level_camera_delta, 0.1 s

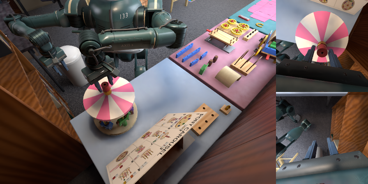R -438 569 535, 1 100 1, -61 2 -79, 35. L -153 470 351, 0 100 0, -76 0 -65, 45. Base. Camera 750, -3 83 56, 100 3 0

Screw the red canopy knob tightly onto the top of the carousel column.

R500500500 L500500500500440500500 B500500500
